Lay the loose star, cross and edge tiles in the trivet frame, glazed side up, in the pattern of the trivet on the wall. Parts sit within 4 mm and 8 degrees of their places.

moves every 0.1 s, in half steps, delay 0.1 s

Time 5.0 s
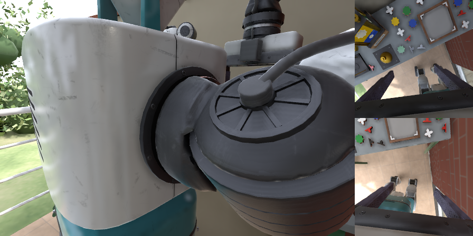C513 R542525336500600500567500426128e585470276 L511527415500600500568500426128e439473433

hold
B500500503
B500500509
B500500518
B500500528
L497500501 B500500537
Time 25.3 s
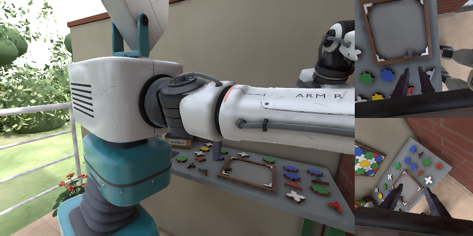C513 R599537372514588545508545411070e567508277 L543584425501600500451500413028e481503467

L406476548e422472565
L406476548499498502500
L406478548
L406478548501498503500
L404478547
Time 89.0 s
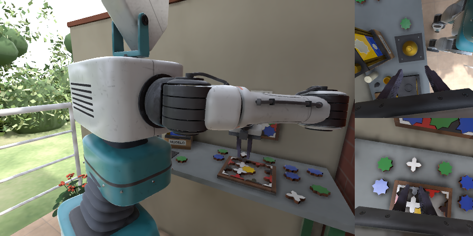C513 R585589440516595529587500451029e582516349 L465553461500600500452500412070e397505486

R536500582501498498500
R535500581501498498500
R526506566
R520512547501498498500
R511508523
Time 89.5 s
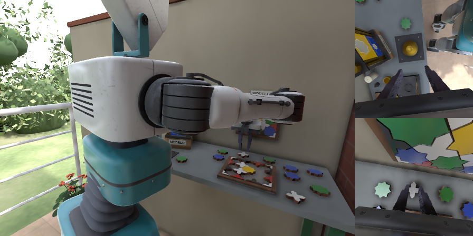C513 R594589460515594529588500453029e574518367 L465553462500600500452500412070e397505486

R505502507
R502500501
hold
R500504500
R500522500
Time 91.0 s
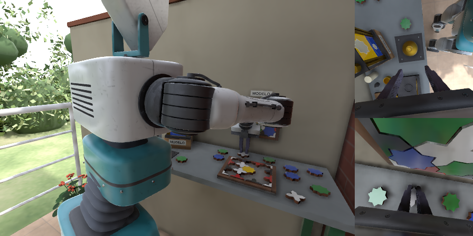C513 R594596462516594529588500453015e573521369 L465553461500600500452500412070e397505486

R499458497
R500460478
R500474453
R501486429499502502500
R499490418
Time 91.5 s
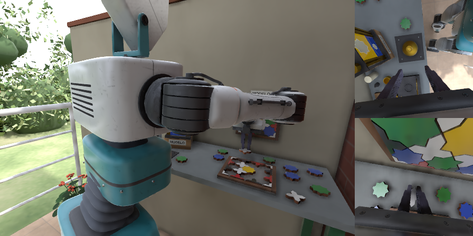C513 R594588455516594530588499453015e577517363 L465553461500600500452500412070e397505486

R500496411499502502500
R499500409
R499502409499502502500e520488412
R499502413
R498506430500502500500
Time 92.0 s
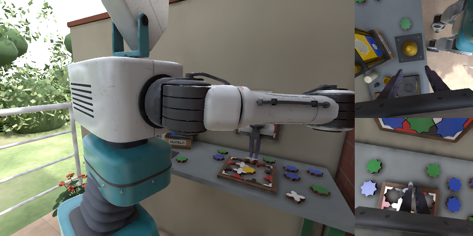C513 R594587429516594530587500451000e585514334 L465553461500600500452500412070e397505486

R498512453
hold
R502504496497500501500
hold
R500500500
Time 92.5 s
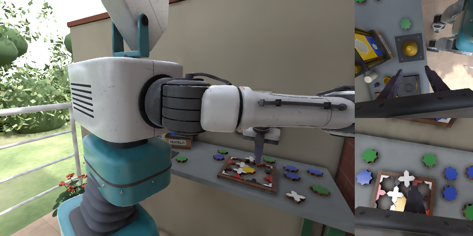C513 R594588423517594529587500451000e586514328 L465553461500600500452500412070e397505486

R500496500500504500529
R503484504496524505500
R505474507490544506500
R506478510489556510500
R508488511489562513500
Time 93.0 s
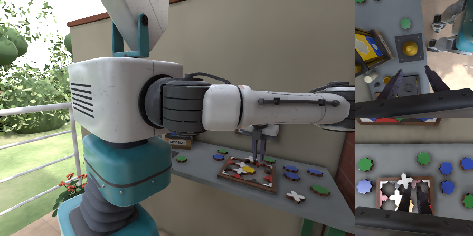C513 R595584424519596519570500428029e585512336 L465553461500600500452500412070e397505486

R506496512489564513500
R505500513491564514500
R504500515495564515500
R504502515497564516500
R503502517497564516500
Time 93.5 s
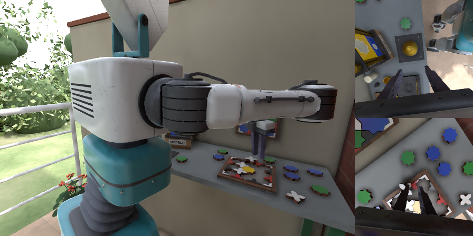C513 R596584428511599502515500401029e582513351 L465553461500600500452500412070e397505486

R503502517499562515500
R502508514501554512500
R502516510502542510500
R500512504502522505500
hold
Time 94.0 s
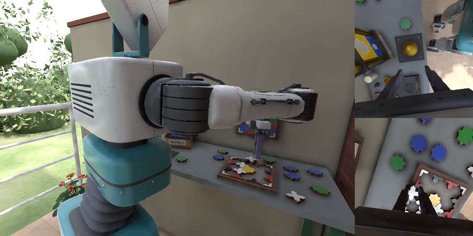C513 R597586431500600500472500404029e579515358 L465553461500600500452500412070e397505486

hold
R502502501
R502520501500502500500
R499536502500504500500
R499526502
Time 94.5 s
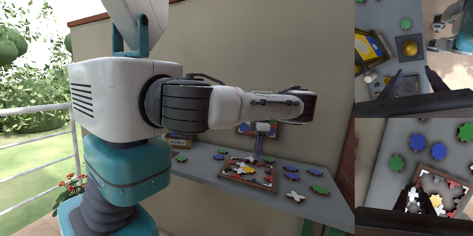C513 R597590431500600500470500404029e579517358 L465553461500600500452500412070e397505486

hold
R500500500
R500500500500500500471
hold
hold
hold
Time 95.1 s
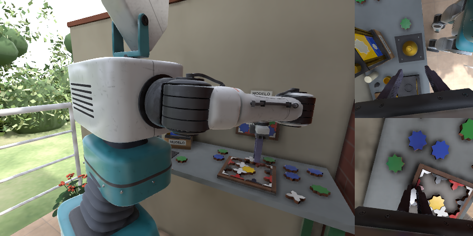C513 R597591431500600500470500405015e579517358 L465553461500600500452500412070e397505486

R500498500
R500486500
R499474493500502500500
R498478463500512500500
R495492431500524500500
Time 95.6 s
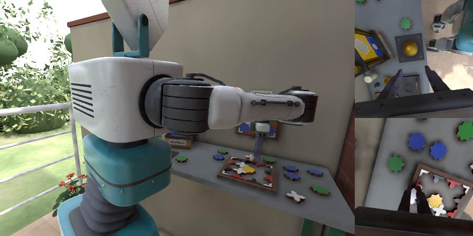C513 R597588430500600500469500405015e579516358 L465553462500600500452500412070e397505486

R495506418502530501500
R495512427499526502500
R496510458499514502500
R497504488
hold
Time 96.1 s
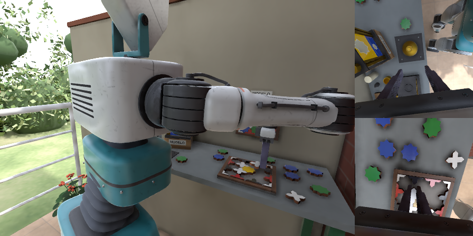C513 R595589413500600501451501413015e585516339 L465553461500600500452500412070e397505486

hold
R502506501
R504516500
R502524501
R502526501500500500510
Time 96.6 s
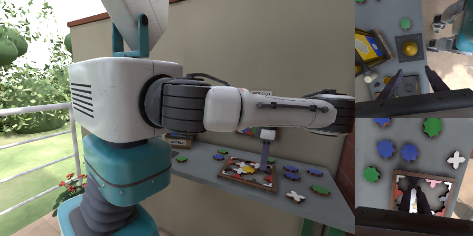C513 R596592414500600500451500413015e585517339 L465553461500600500452500412070e397505486

R500516500500500500508
hold
R500500500
hold
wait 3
R500484500
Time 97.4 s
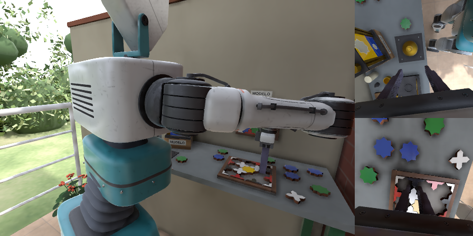C513 R596594413500600500451500413023e584518339 L465553461500600500452500412070e397505486

R502472496500500500505
R507476477500496500500
R515486454498492499500e505486456
R526492431500490500500e507484439
R530494414499488502500e503492419
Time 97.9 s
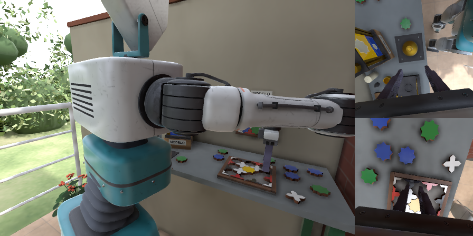C513 R598589407501600500454501411028e586515330 L465553461500600500452500412070e397505486

R531496408499488502500e498498415
R532498409500488500500
R532500409500488500500
R531502413497488501500
R526510428497490501500
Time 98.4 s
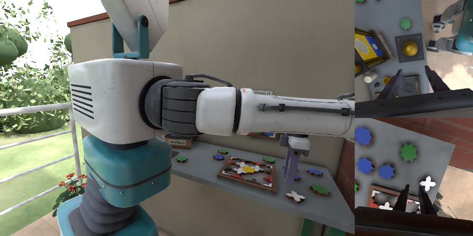C513 R607589382500600501465501406028e584515308 L465553461500600500452500412070e397505486

R518516449500492500500
R508512473
hold
hold
hold
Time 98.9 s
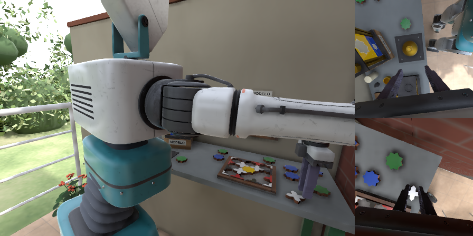C513 R610591372500600501469501405028e582515303 L465553461500600500452500412070e397505486

R500520500
R500538500498500499472
R500530500
R502510501500500500500
R500500500
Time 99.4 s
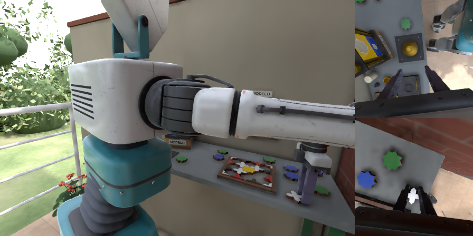C513 R610596373500600500469500405017e582517304 L465553461500600500452500412070e397505486

hold
hold
R500496500
R500476500
R498458504
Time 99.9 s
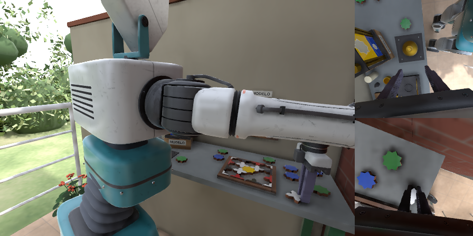C513 R610596372500600500469500405015e582517304 L465553461500600500452500412070e397505486

R483460521500506500500
R467474542500512500500
R450484563500514500500e512488544
R439490577500514500500e512492554
R436494583500514500500e512500568
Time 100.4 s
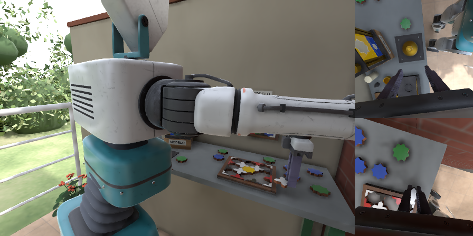C513 R600587385501600500460500408015e584514312 L465553461500600500452500412070e397505486

R438502579501514503500e509502569
R449508564501514503500
R462510546502512501500
R480508524
hold
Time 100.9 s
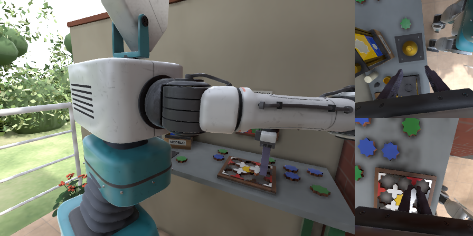C513 R588589400500600500450500413015e586515326 L465553462500600500452500412070e397505486

hold
hold
R500508500
R502516501
R502524501
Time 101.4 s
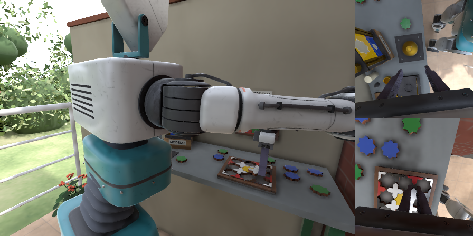C513 R588591401500600500450500413015e586516326 L465553461500600500452500412070e397505486

R500526500498498499510
R500516500498498499508
R500504500500500500500
hold
hold
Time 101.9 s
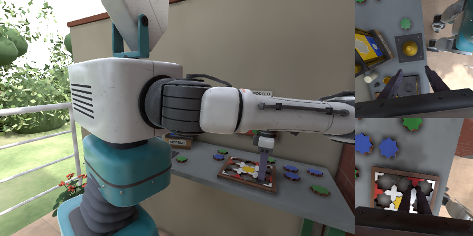C513 R588594400500600500451500413015e586517326 L465553461500600500452500412070e397505486

hold
hold
hold
hold
hold
R500486500
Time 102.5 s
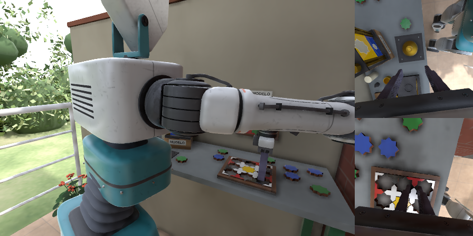C513 R588594400500600500451500413023e586517326 L465553461500600500452500412070e397505486

R505472498500498500540
R521474492500490500540
R541488484500480500540
R561494478500472500540
R575494474500468500535
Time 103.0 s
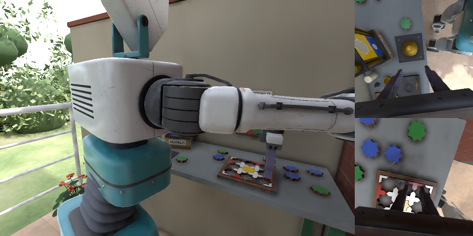C513 R595590398500600500460500408046e586515324 L465553461500600500452500412070e397505486

R582496473500468500500
R583498471501468498500
R581500470501468498500
R580500472500468500500
R580500472498466499500
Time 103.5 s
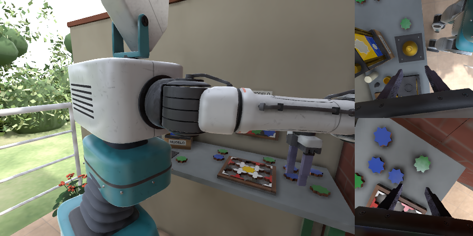C513 R619589389499600500493500400071e586515323 L465553461500600500452500412070e397505486

R577502473499468497500
R564510477501472498500
R545516484501478498500
R524512492499488497500
R510504498499496497500
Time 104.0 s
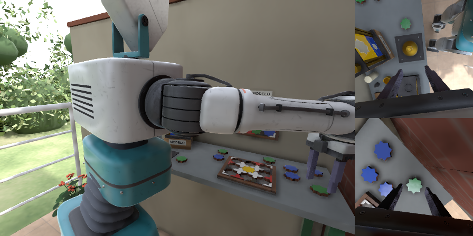C513 R634591384500600500515500401071e586517327 L465553461500600500452500412070e397505486

hold
R500498500500500500500
hold
hold
R499518502
R499532502500500500460
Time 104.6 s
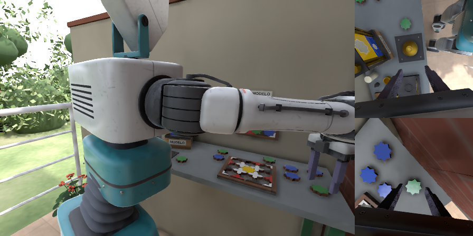C513 R634591384500600500515500401071e586517327 L465553461500600500452500412070e397505486

R500526500500500500460
R500510500500500500460
hold
R498498499500500500460
R500498500500500500490
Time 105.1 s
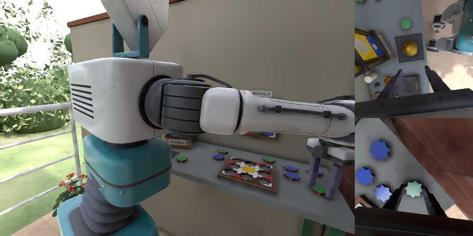C513 R634596384500600500515500401057e586519327 L465553461500600500452500412070e397505486

R500496500500500500490
R499476502500500500490
R496458503
R479460512500498500500
R453474524500496500500
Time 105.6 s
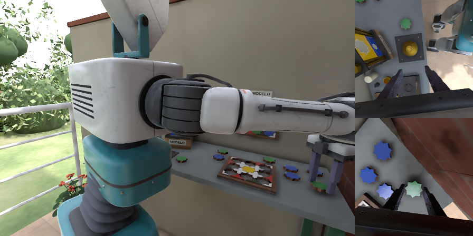C513 R633590385500600500515500401057e586516326 L465553461500600500452500412070e397505486

R432484536500494500500e502484492
R417490544500492500500
R411494548499494502500
R410500550499494502500
R410500550501494503500
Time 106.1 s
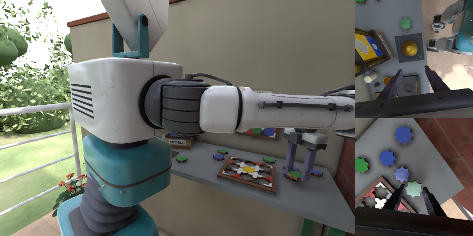C513 R612586396501600500521499402057e586514327 L465553461500600500452500412070e397505486

R414502545501494503500
R429506537502494501500
R449512527500494500500
R473510514
hold
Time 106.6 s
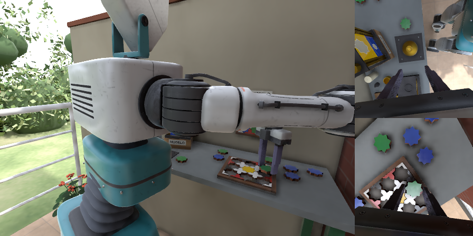C513 R594588406501600500527500404057e586515332 L465553461500600500452500412070e397505486

hold
hold
hold
R502508501
R502514501
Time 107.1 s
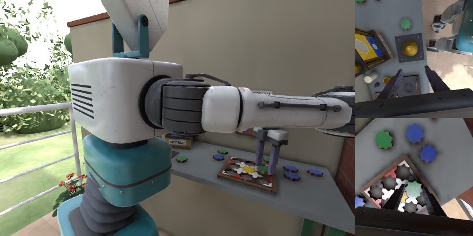C513 R594589406500600500526500404057e586515332 L465553461500600500452500412070e397505486

R500518500
R500518500500500500510
R500512500500500500508
hold
hold
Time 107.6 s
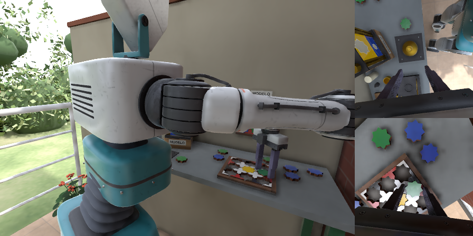C513 R594593406500600500526500404067e585517332 L465553461500600500452500412070e397505486

hold
hold
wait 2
R500490500
R503480499500500500506
R521482501
